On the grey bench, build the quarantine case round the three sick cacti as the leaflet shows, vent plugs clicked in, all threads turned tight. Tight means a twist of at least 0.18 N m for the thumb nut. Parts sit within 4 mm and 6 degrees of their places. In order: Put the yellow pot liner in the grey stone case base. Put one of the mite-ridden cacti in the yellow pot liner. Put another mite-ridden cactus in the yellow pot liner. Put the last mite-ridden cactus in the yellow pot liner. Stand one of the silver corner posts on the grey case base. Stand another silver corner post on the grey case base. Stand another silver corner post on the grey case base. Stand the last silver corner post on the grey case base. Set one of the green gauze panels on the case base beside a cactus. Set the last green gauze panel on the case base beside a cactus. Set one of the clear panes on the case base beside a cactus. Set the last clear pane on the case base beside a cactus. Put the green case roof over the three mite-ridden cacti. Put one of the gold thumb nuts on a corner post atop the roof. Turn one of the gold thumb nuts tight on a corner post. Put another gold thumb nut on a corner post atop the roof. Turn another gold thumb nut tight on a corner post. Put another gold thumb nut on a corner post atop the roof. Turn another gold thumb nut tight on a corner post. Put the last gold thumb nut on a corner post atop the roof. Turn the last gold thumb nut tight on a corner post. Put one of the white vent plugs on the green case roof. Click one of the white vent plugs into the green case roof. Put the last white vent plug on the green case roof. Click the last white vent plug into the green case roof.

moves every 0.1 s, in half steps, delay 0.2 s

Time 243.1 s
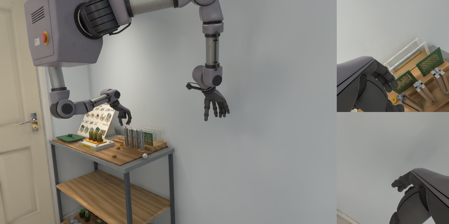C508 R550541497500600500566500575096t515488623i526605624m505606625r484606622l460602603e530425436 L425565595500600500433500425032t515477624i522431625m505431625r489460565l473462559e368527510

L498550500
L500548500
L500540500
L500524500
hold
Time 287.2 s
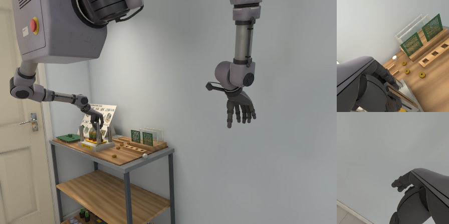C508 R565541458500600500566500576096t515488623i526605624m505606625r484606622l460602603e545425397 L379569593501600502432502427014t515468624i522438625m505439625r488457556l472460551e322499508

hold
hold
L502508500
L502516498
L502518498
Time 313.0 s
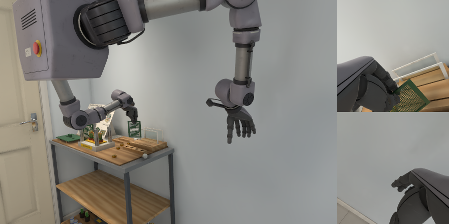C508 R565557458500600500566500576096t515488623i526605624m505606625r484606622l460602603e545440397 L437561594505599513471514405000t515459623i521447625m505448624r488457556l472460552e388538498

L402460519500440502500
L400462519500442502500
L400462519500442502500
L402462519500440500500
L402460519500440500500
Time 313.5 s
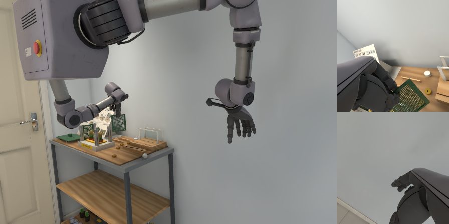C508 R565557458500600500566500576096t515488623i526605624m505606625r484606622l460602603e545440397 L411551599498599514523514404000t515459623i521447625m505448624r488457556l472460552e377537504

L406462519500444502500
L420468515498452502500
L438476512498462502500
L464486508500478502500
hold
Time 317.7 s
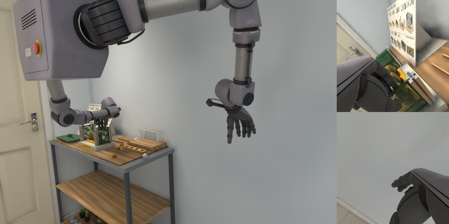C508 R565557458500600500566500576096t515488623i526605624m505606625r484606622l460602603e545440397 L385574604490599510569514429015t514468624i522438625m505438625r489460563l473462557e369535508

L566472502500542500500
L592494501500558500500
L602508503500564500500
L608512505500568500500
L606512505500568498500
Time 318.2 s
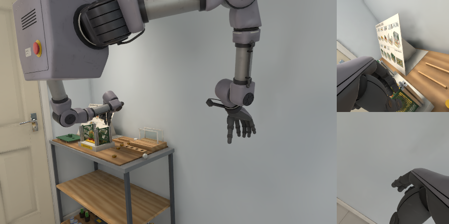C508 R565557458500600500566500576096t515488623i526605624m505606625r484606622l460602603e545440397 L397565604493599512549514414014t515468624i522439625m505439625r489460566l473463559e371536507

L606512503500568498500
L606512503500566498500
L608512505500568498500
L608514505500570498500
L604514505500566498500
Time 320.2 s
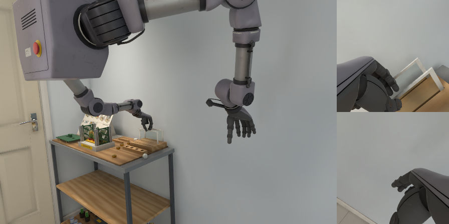C508 R565557458500600500566500576096t515488623i526605624m505606625r484606622l460602603e545440397 L461579610510599510430514430014t515468624i522439625m505439625r489460566l473463559e401526518

hold
Lt500498500i500502500m500502500
Lt500495500i499505500m500505500
Lm500505500
Lt500495500i499506500m500505500
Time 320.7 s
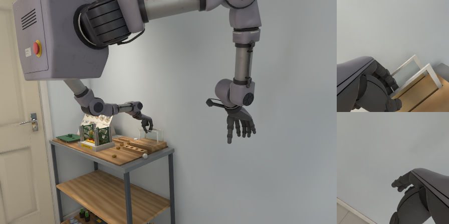C508 R565557458500600500566500576096t515488623i526605624m505606625r484606622l460602603e545440397 L461582610510599510430514430012t515467624i522440625m505440625r489460566l473463559e402526518

Lt500495500i499506500m500505500
Lt500495500m500505500
Lt501499499i500502499m500501499
Lt502487495i499507497m500505497r500500499l500500499
Lt504475488i499513493m500510493r500500497l500500497
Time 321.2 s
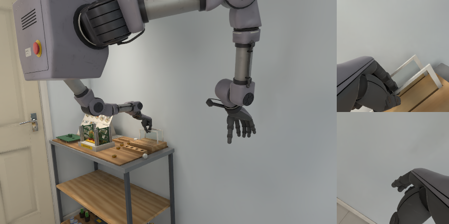C508 R565557458500600500566500576096t515488623i526605624m505606625r484606622l460602603e545440397 L461581610510599510430514430000t514462625i521446626m505447626r489460566l473463559e402526518

Lt504467484i499517492m500514492
Lt504469484i499517492r500500497
Lr500500497l500500498
L500496502i499518492l500500498
L500474502r500500497l500500498
L500452502r500499497l500500498
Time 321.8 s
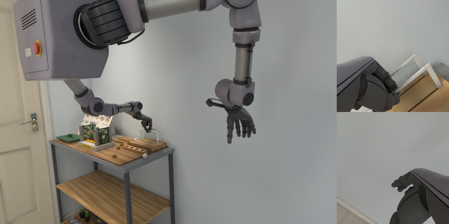C508 R565557458500600500566500576096t515488623i526605624m505606625r484606622l460602603e545440397 L461582610510599510430514430000t514459623i521447625m505447624r489460562l473463556e402526518

L500446500
L500452500r500499498l500499498
L500470500
Lt505471485r500499498l500499498
hold
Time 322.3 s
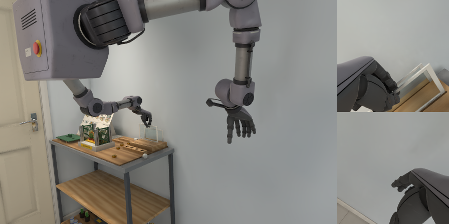C508 R565557458500600500566500576096t515488623i526605624m505606625r484606622l460602603e545440397 L461572610510599510430514430000t514459623i521447626m505447624r488459558l473462553e400526518

hold
L484486520r500499499l500499499
L464472540
L446458556
L438456558498500498500
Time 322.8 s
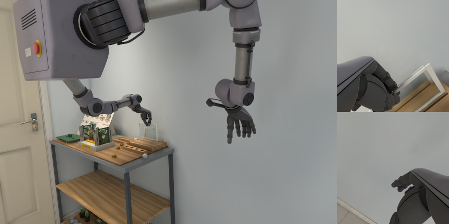C508 R565557458500600500566500576096t515488623i526605624m505606625r484606622l460602603e545440397 L460569611510599510430514430000t515459623i521447626m505447624r488458556l473461551e400526519

L430452558
L422452551
L416452541
L414454533
L410454527
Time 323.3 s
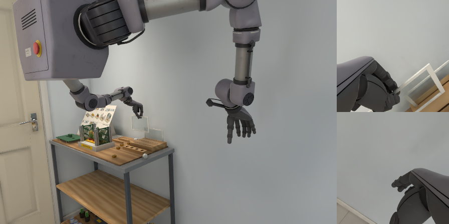C508 R565557458500600500565500576096t515488623i526605624m505606625r484606622l460602603e545440397 L443558626511599509430514430000t515459623i521447626m505447624r488457555l472461551e389520531

L408456521
L406462515
L402466511
L402472505500500498500
L398478501
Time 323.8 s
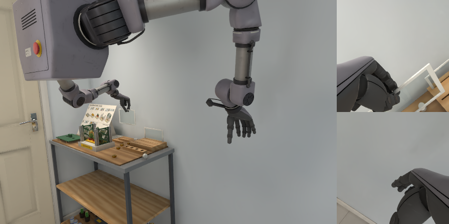C508 R565557458500600500566500576096t515488623i526605624m505606625r484606622l460602603e545440397 L419546632511599510430514430000t515459623i521447626m505447624r488457555l472461551e369514537

L396488493
L398494489t504471485i498519491l500499500
L402498487
L404498487
L422498487
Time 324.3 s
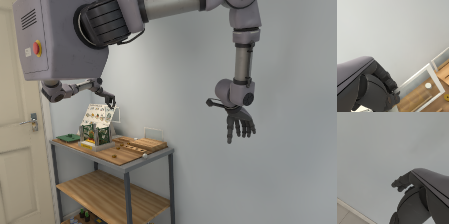C508 R565557458500600500565500576096t515488623i526605624m505606625r484606622l460602603e545440397 L392541632511599510430515430000t515459623i521447625m505447624r488457555l472460551e342505535

L442500492
L468500496
hold
hold
hold
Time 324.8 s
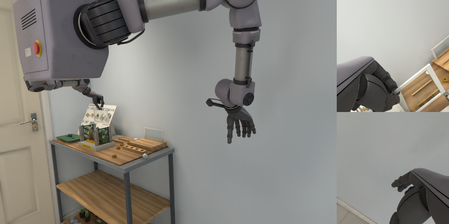C508 R565557458500600500566500576096t515488623i526605624m505606625r484606622l460602603e545440397 L374541629511599510430515430000t514459623i521447625m505447624r488457555l472460551e324492532

L500510500
L500520500500498500500
L502522500
L500518500
L500514502
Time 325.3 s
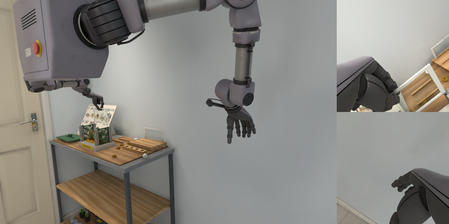C508 R565557458500600500566500576096t515488623i526605624m505606625r484606622l460602603e545440397 L374543629511599510430515430000t514459623i521447625m505447624r488457555l472460551e325493532

L500514500
L500510500
L498510500
hold
hold
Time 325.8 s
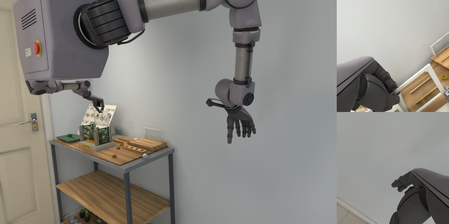C508 R565557458500600500566500576096t515488623i526605624m505606625r484606622l460602603e545440397 L374547629511599510431515430000t514459623i521447625m505447624r488457555l472460551e327496532

hold
L500524500
L502550500
L502564498
L502566498
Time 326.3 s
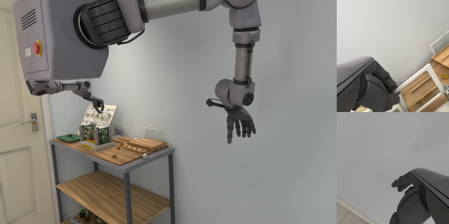C508 R565557458500600500566500576096t515488623i526605624m505606625r484606622l460602603e545440397 L374549630511599510431515430000t514459623i521447625m505447624r488457555l472460551e328498531

L500566498
L500562500
L500550500
L500538500
L500530500i498520490m500513493
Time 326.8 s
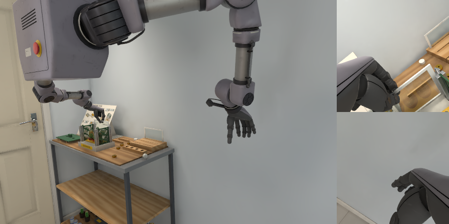C508 R565557458500600500566500576096t515488623i526605624m505606625r484606622l460602603e545440397 L374567629512599510431515430000t514459623i521447625m505447624r488457555l472460551e337507531

L502524500t503478490i499515493m500510495
L500514500t501492497i500505498m500503498
Lt500501500i500499500m500499500
hold
Li500499500m500499500
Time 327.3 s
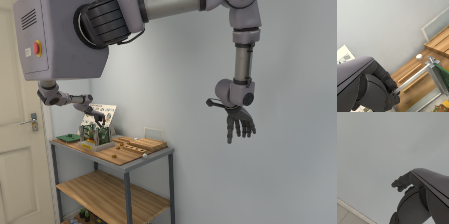C508 R565557458500600500566500576096t515488623i526605624m505606625r484606622l460602603e545440397 L374574629511599510431515430000t514459624i521447625m505447625r488457555l472460551e341510531

Lt500501500i500499500m500499500
Lt500503500i500497500m500497500
Lt500507500i501492500m500493500r500501503l500501502
Li501494499m500494500r500502506l500501504
Li500496500r500503507l500501504
L500494500r500502506l500501505
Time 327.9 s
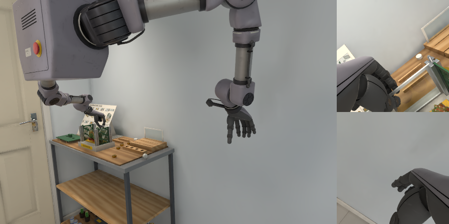C508 R565557458500600500566500576096t515488623i526605624m505606625r484606622l460602603e545440397 L374574629511599510431515430006t514464624i521442626m505443625r488458556l472460551e341510531

L500470500r500500505l500501504
L506448500t501499501i500501500l500501504
L532450496t501497500i500503499m500501500l500501502
L564466490t501500501i500501500r500500501l500501502
L590488487502500498500
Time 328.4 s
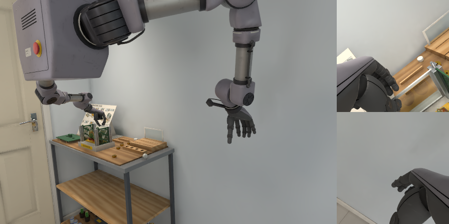C508 R565557458500600500566500576096t515488623i526605624m505606625r484606622l460602603e545440397 L375569629511599510431515430015t514468624i522438626m505439625r489460565l473462558e338508530

L600502485t500501500
L604510485
L602508485
L604508485
L602508485502502498500
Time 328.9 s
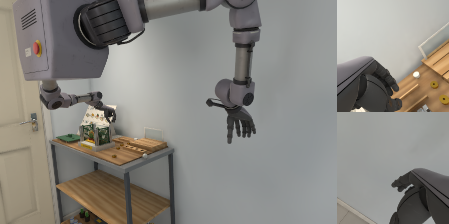C508 R565557458500600500566500576096t515488623i526605624m505606625r484606622l460602603e545440397 L397565626512599511431516430013t515467624i522439626m505440625r489460566l473463560e347516528

L602510485
L600510485502500500500
L604508485
L606508485502500500500
L602508485
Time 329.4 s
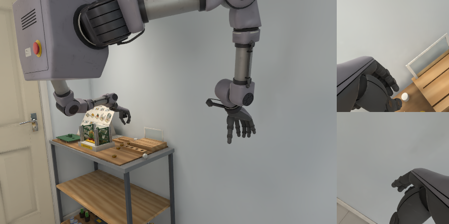C508 R565557458500600500566500576096t515488623i526605624m505606625r484606622l460602603e545440397 L424568622513598512430517430013t515467624i522439626m505440625r489460566l473463560e369525525

L600510485
L598508485502500498500
L598508485
L582508487
L562504490
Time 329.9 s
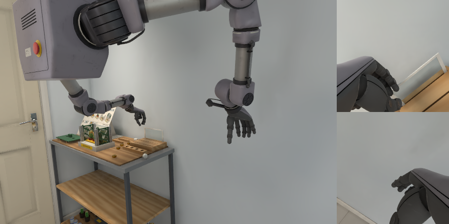C508 R565557458500600500566500576096t515488623i526605624m505606625r484606622l460602603e545440397 L451570618513598513431519430013t515467624i522439626m505440625r489460566l473463560e393525523

L534502494
hold
hold
hold
L512514514
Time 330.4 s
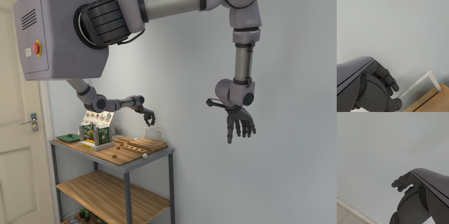C508 R565557458500600500566500576096t515488623i526605624m505606625r484606622l460602603e546440397 L465571615513598513431519431013t515467624i522439626m505440625r489460566l473463560e404522522

L522528524
L520530522
L510530510
L502534502
L502530502
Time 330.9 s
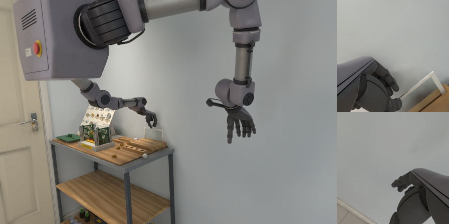C508 R565557458500600500566500576096t515488623i526605624m505606625r484606622l460602603e545440397 L469576619514598513431519431013t515467624i522439626m505440625r489460566l473463560e409516526

L500518500
L500506500
hold
Lt500499500i500503499m500501500
Lt500495500i499506499m500504500
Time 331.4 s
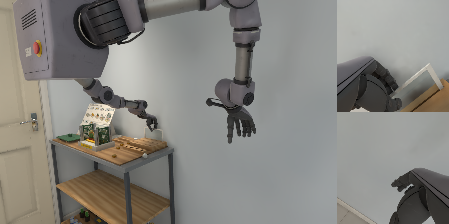C508 R565557458500600500566500576096t515488623i526605624m505606625r484606622l460602603e545440397 L469582619514598513431519430013t515467624i522439626m505440625r489460566l473463560e412513528

Li499505500
Li500504500m500504500
Lt500496500i500504500m500504500
Lt500496500i500505500m500504500
Lt500498500i500503500m500504500
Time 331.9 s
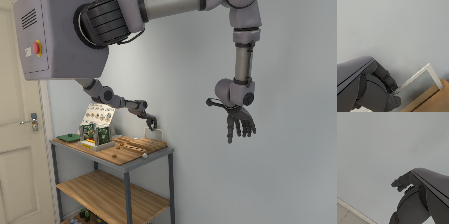C508 R565557458500600500566500576096t515488623i526605624m505606625r484606622l460602603e545440397 L469582619514598513431519430004t515463624i521444625m505443625r489460566l473463560e412513528

Lt500495498i500503499m500502499
Lt502482493i499509496m500507496r500500498l500500498
Lt504470486i499514493m500511493r500500497l500500497
Lt504468484i499516492m500513492
Li499517492m500514492r500500497l500500497
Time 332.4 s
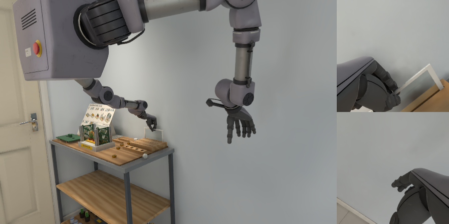C508 R565557458500600500566500576096t515488623i526605624m505606625r484606622l460602603e545440397 L469582619514598513431519430000t515460624i521447625m505447624r489460565l473463559e412513528

L500494500r500500497
L500474502l500500498
L498452500i499518492r500500497l500500498
L494438494
L484436482r500499497l500499498
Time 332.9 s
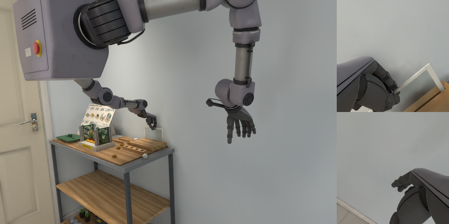C508 R565557458500600500566500576096t515488623i526605624m505606625r484606622l460602603e545440397 L469578619514598513431519430000t515459624i521446625m505447624r489460561l473463555e411514527

L468442464498500502500
L454446446498500504500
L446446438498500504500t505470484r500499498l500499498
L450450440496502504500
L458456452
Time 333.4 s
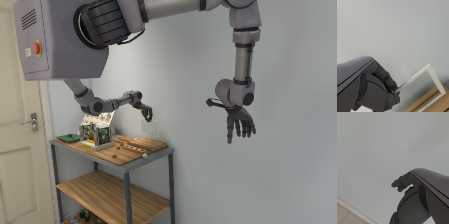C508 R565557458500600500565500576096t515488623i526605624m505606625r484606622l460602603e545440397 L461562610512598513431518430000t515459624i521447625m505447624r488459557l473462553e401525519

L468464464498500502500
L482482480498500502500t505470485r500499500l500499499
hold
hold
hold
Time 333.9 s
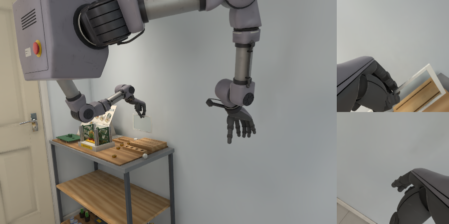C508 R565557458500600500566500576096t515488623i526605624m505606625r484606622l460602603e545440397 L453554600510599512430515430000t515459624i521447625m505447624r488458556l472460551e391532512

B500501500
B499507500
B497517500
B495530500
B494542499
L496498502 B493551499
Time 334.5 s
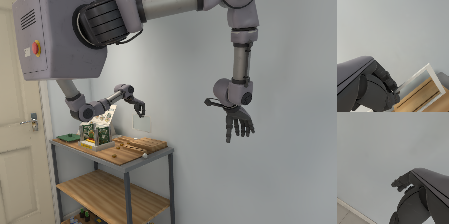C508 R563556459500600500565500576096t515488623i526605624m505606625r484606622l460602603e543440399 L450554602510599511430515430000t515459624i521447625m505447624r488457556l472460550e388532514

B492557499
B491562499
B490565499
B490566499
B491562499
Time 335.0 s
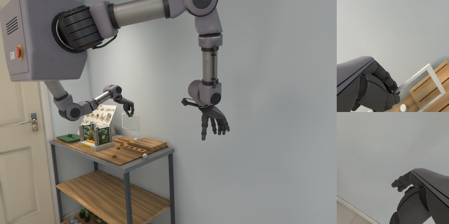C508 R539557474500600500566500575096t515488623i526605624m505606625r484606622l460602603e520440413 L428554617510599511430515431000t515459624i521447625m505447624r488457556l472460550e366532529

B492556499
Li498519491 B493547499
B495537499
B496526500
B498513500
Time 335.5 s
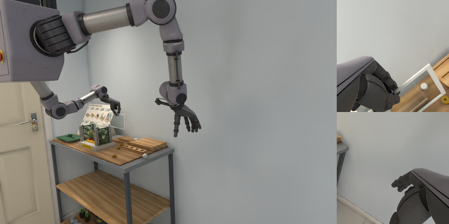C508 R512557491500600500566500575096t515488623i526605624m505606625r484606622l460602603e493440430 L401554634510599511429515431000t515459624i521447625m505447624r488457556l472460550e339532546

hold
hold
hold
hold
hold
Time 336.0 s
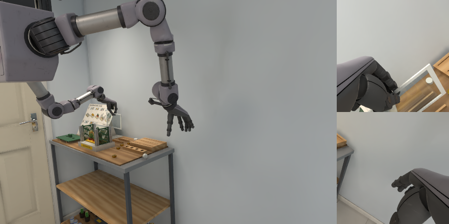C508 R507557494500600500566500575096t515488623i526605624m505606625r484606622l460602603e487440433 L396554637510599511429515431000t515459624i521447625m505447624r488457556l472460550e333532550

hold
L492472494
L480444486500500498500
L464428476
L448434464500500498500
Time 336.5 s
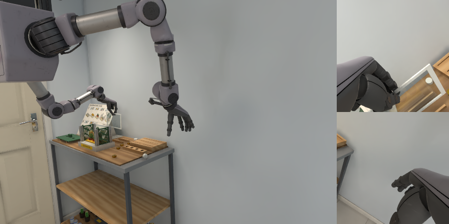C508 R507557494500600500566500575096t515488623i526605624m505606625r484606622l460602603e487440433 L395552637510599511429515431000t515459624i521447625m505447624r488457556l472460550e333532550

L432450454
L420476445500500498500
L414494439
L414502439500500496500
L418510441
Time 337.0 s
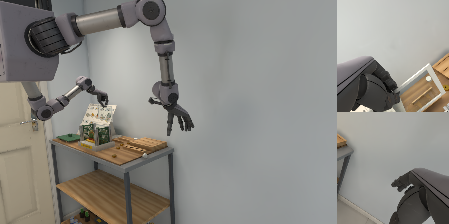C508 R507557494500600500566500575096t515488623i526605624m505606625r484606622l460602603e487440433 L380537627512599512430517431000t515459624i521447625m505447624r488457556l472460550e314534549

L422514445498500498500
L436516454t506471485m500513493
L456514468
L478508480
L492502494500500498500
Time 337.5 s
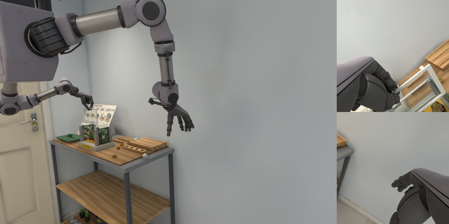C508 R506557494500600500566500575096t515488623i526605624m505606625r484606622l460602603e487440433 L360540612513598512430518431000t515459624i521447625m505447624r488457556l472460550e272521545

L500500500
hold
L500502500
L498510500
L496518500
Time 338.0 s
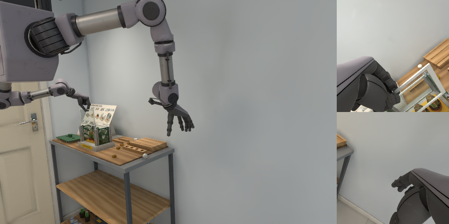C508 R507557494500600500566500575096t515488623i526605624m505606625r484606622l460602603e487440433 L357541609515598512430519431000t515459624i521447625m505448624r488457556l472460550e264514545

L498522498500502500500
L498518500
L500514500
L500512500
L500510500
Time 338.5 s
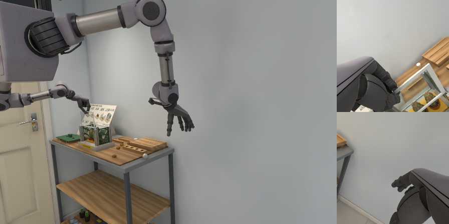C508 R507557494500600500566500575096t515488623i526605624m505606625r484606622l460602603e487440433 L357545609515598512430519431000t515459624i521447625m505448624r488457556l472460550e265516542

L498510502
hold
hold
hold
Li498520490
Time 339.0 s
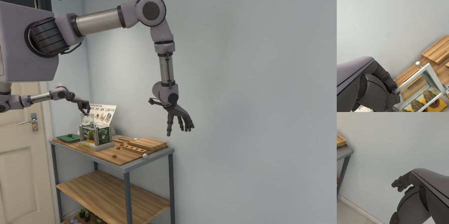C508 R507557494500600500566500575096t515488623i526605624m505606625r484606622l460602603e487440433 L356548610515598512430519431000t515459624i521447625m505448624r488457556l472460550e266518540

hold
L502498498
hold
hold
hold
L500524500
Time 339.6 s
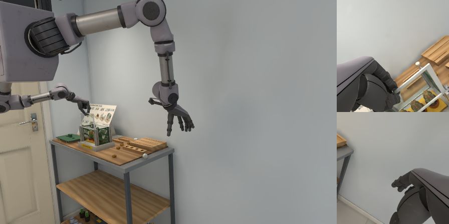C508 R507557494500600500566500575096t515488623i526605624m505606625r484606622l460602603e487440433 L357547609515598512430519431000t515459624i521447625m505448624r488457556l472460550e266519540

L500550500500500502500
L502564498
L502566500
L502568502
L502564500500498502500
